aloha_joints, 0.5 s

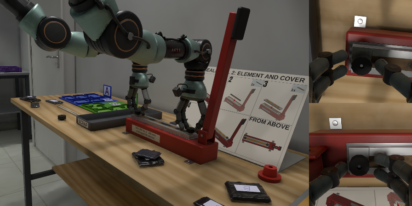R joints 42 -10 48 -8 -90 -86, 620 -138 90, 0 0 -100, -5 100 0, 35, tips 0 -26 145, 12 26 147, -12 26 146. L joints 42 -10 48 -8 -90 100, 618 138 89, 0 0 -100, 5 -100 0, 37, tips 0 28 145, 12 -25 146, -12 -26 146. Torso joints 821. Base. Camera -3 -688 324, 64 75 -19, 77 -64 4
[0.728, -0.182, 0.835, -0.135, -1.572, 1.744, 0.29, 0.000, 0.028, 0.145, 0.012, -0.025, 0.146, -0.012, -0.026, 0.146, 0.728, -0.179, 0.838, -0.132, -1.569, -1.505, 0.28, 0.000, -0.026, 0.145, 0.012, 0.026, 0.147, -0.012, 0.026, 0.146, 0.821, 0.000, 0.000, 0.000]

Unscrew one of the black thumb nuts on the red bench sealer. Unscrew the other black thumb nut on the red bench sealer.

[0.722, -0.184, 0.845, -0.137, -1.571, 0.626, 0.29, 0.000, 0.027, 0.145, 0.012, -0.025, 0.146, -0.012, -0.026, 0.146, 0.729, -0.178, 0.833, -0.135, -1.571, -0.383, 0.29, 0.000, -0.027, 0.146, 0.012, 0.026, 0.147, -0.012, 0.026, 0.146, 0.821, 0.000, 0.000, 0.000]
